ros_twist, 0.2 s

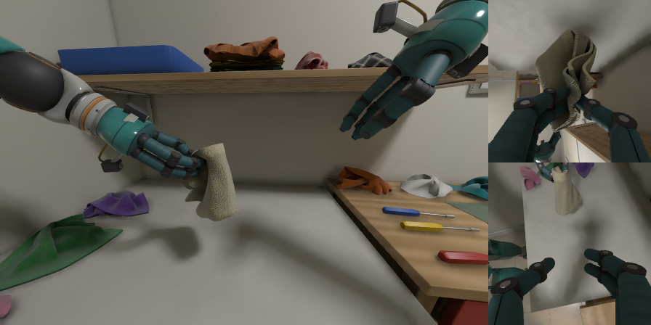R 451 -154 1065, 7 54 -84, 97 -22 -7, 41, tips 0 -30 145, 12 28 146, -12 29 146. L 488 112 991, 27 -79 -56, 96 21 16, 6, tips 0 16 144, 12 -7 146, -12 -7 145. Base. Head 3 17. Camera 201 5 1085, 95 5 -30, 5 -100 0

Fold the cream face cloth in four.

right_twist: {linear: {x: 0.000, y: -0.028, z: -0.043}, angular: {x: 0.20, y: -0.09, z: 0.08}}
right_gripper: {position: 0.041}
right_thumb: {thumb_x: 0.000, thumb_y: 0.000, thumb_z: 0.000}
right_index: {index_x: 0.000, index_y: 0.000, index_z: 0.000}
right_middle: {middle_x: 0.000, middle_y: 0.000, middle_z: 0.000}
left_twist: {linear: {x: 0.017, y: 0.027, z: -0.001}, angular: {x: 0.43, y: -0.07, z: 0.04}}
left_gripper: {position: 0.002}
left_thumb: {thumb_x: 0.000, thumb_y: 0.000, thumb_z: 0.000}
left_index: {index_x: 0.000, index_y: 0.000, index_z: 0.000}
left_middle: {middle_x: 0.000, middle_y: 0.000, middle_z: 0.000}
cmd_vel: {linear: {x: 0.000, y: 0.000}, angular: {z: 0.00}}
head: {pan: 0.00, tilt: 0.00}
